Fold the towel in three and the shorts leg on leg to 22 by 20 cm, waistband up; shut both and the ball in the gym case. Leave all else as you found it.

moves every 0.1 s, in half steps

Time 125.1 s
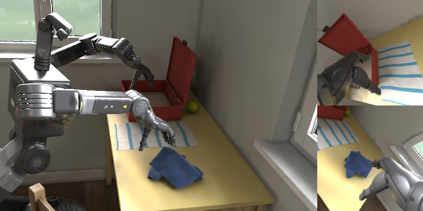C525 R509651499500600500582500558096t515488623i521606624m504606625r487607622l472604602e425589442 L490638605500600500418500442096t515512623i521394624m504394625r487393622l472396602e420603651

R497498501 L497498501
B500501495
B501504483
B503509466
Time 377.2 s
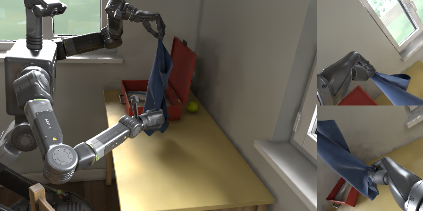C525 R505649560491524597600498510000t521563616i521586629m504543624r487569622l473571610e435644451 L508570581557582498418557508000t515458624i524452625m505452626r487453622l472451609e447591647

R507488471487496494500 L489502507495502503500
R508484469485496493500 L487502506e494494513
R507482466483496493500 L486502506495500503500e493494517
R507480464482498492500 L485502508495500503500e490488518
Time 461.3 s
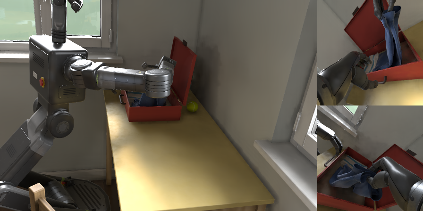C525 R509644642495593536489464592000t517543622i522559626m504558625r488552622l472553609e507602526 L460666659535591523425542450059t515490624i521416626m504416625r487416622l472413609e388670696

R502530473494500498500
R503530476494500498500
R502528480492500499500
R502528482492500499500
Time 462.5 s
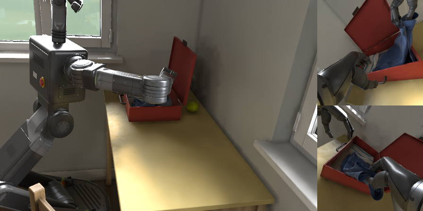C525 R512660631497597525488475596000t517542623i522558626m504557625r488552622l472553609e505606521 L459666659535591523425542450059t515490624i521416626m504416625r487416622l472413609e388670696

hold
hold
hold
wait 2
R497498503
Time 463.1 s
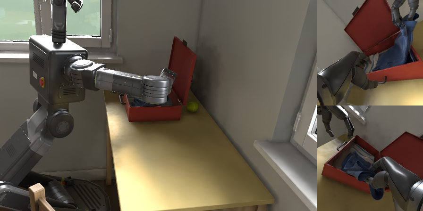C525 R512661631497597524488476596000t517542623i522558626m504557625r488552622l472553609e505606522 L459666659535591523425542450059t515490624i521416626m504416625r487416622l472413609e388670696

hold
R497498503
hold
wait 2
R496496505e502490507
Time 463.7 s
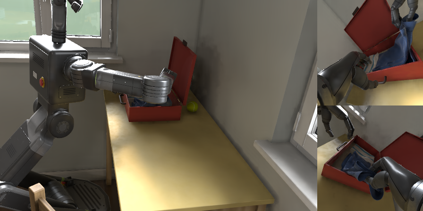C525 R511661631497597524488476596000t517542623i522558626m504557625r488552622l472553609e505606522 L459666659535591523425542450059t515490624i521416626m504416625r487416622l472413609e388670696

R496494511498500499500
R496490518494500498500
R493492521492500498500
R495490523492500498500
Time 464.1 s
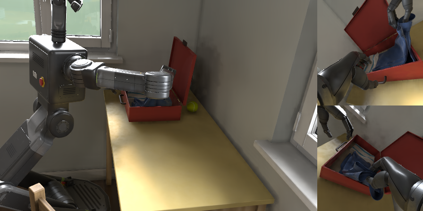C525 R511660634498598520488480597000t517542623i522558626m504557625r488552622l472553609e507603526 L459666659535591523425542450059t515490624i521416626m504416625r487416622l472413609e388669696

R494490525492502498500
R493490529490500499500
R492490533488500498500
R490492537488500498500
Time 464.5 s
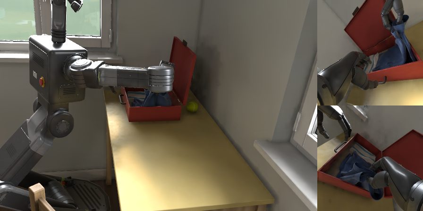C525 R510658640498599513488487598000t516542623i522558626m504557625r488552622l472553609e509600533 L460666659535591523425542450059t515490624i521416626m504416625r487416622l472413609e388669696

R492496539488500498500
R491498541486500498500
R490500543484500497500
R490500545482500496500
